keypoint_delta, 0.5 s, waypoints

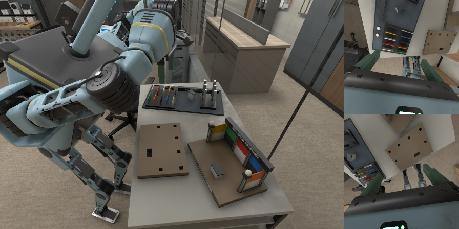R -19 311 632, 0 100 0, -26 0 -97, 110. L -37 343 1061, 2 97 -24, -8 -24 -97, 110. Base. Camera 699, 0 63 77, 100 -1 0

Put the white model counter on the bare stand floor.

R500500500 L545566496488484484491505478 B500500500
